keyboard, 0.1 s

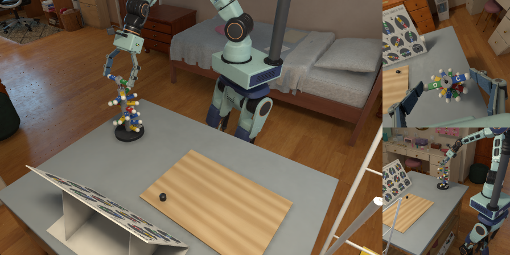R -298 528 964, -34 84 -43, -80 -2 60, 127. Base. Camera 1641, -1 63 78, 100 2 0

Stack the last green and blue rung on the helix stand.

> a1 f3 x15
